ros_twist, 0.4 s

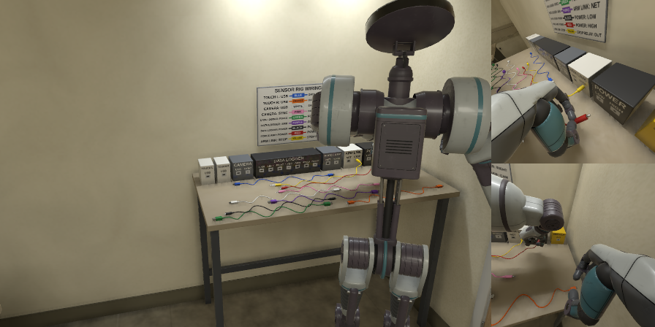R 533 -265 217, 2 26 -97, 100 -7 0, 11, tips 24 36 133, 26 80 135, 8 54 93. L 772 -29 71, 28 -10 -95, 17 -97 15, 0, tips 24 -47 134, 30 -66 136, 9 -56 79. Base. Camera -1293 136 817, 90 26 -36, 27 -96 -2

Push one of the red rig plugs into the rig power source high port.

right_twist: {linear: {x: 0.000, y: 0.000, z: 0.000}, angular: {x: 0.00, y: 0.00, z: 0.00}}
right_gripper: {position: 0.011}
right_thumb: {thumb_x: 0.000, thumb_y: 0.000, thumb_z: 0.000}
right_index: {index_x: 0.000, index_y: 0.000, index_z: 0.000}
right_middle: {middle_x: 0.000, middle_y: 0.000, middle_z: 0.000}
left_twist: {linear: {x: 0.059, y: -0.042, z: -0.015}, angular: {x: -0.07, y: -0.02, z: 0.57}}
left_gripper: {position: 0.000}
left_thumb: {thumb_x: 0.000, thumb_y: 0.000, thumb_z: 0.000}
left_index: {index_x: 0.000, index_y: 0.000, index_z: 0.000}
left_middle: {middle_x: 0.000, middle_y: 0.000, middle_z: 0.000}
cmd_vel: {linear: {x: 0.000, y: 0.000}, angular: {z: 0.000}}
